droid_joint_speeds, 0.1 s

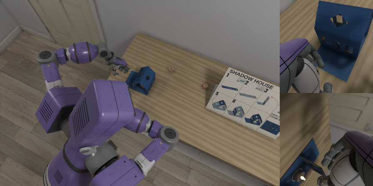R joints 90 2 -97 119 7 -81 -8, 386 184 117, 88 -2 -48, -12 96 -26, 22, tips 15 28 125, 21 66 126, 4 65 125, -13 66 121. L joints 67 81 -52 107 92 -56 12, 431 327 81, -31 -22 -93, -93 25 25, 21, tips 16 -23 106, 16 -74 110, 6 -44 74, -10 -40 66. Torso joints 415. Base. Camera 150 -257 1160, 24 34 -91, 77 -64 -3

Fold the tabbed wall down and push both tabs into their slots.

[0.02, 0.02, 0.03, 0.09, 0.03, -0.07, -0.01, 0.77, 0.000, 0.000, 0.000, 0.000, 0.000, 0.000, 0.000, 0.000, 0.000, 0.000, 0.000, 0.000, -0.02, 0.07, 0.00, 0.06, 0.04, 0.03, 0.00, 0.79, 0.000, 0.000, 0.000, 0.000, 0.000, 0.000, 0.000, 0.000, 0.000, 0.000, 0.000, 0.000, 0.000, 0.000, 0.000, 0.00]
